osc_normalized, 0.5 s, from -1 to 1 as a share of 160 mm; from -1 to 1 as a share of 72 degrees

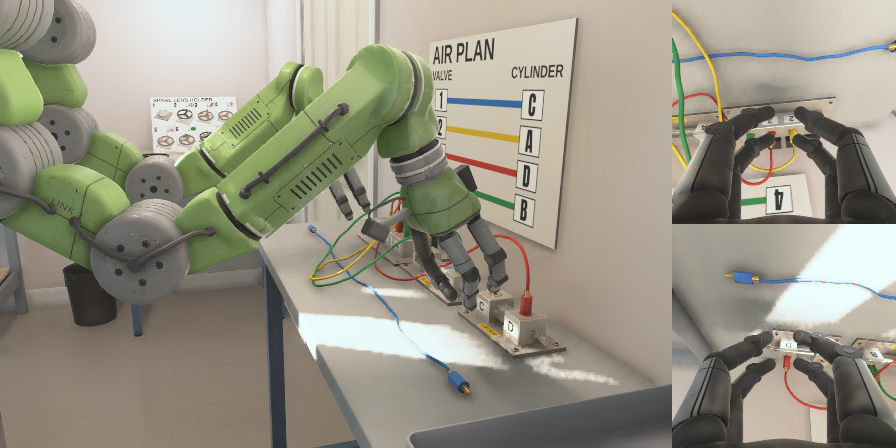R 577 -287 90, 42 -4 -91, -10 99 -8, 20, tips 18 -18 146, 18 18 146, -18 19 146, -18 -18 146. L 583 168 90, 42 4 -91, 10 99 9, 20, tips 18 18 147, 18 -18 146, -18 -19 146, -18 18 146. Base. Camera 253 -830 321, 27 93 -24, 96 -28 -1

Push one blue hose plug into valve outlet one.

[-0.212, -0.149, 0.102, -0.299, 0.316, 0.301, 0.67, 0.000, 0.000, 0.000, 0.000, 0.000, 0.000, 0.000, 0.000, 0.000, 0.000, 0.000, 0.000, -0.214, 0.406, 0.097, 0.321, 0.302, -0.325, 0.68, 0.000, 0.000, 0.000, 0.000, 0.000, 0.000, 0.000, 0.000, 0.000, 0.000, 0.000, 0.000, 0.000, 0.000, 0.000]
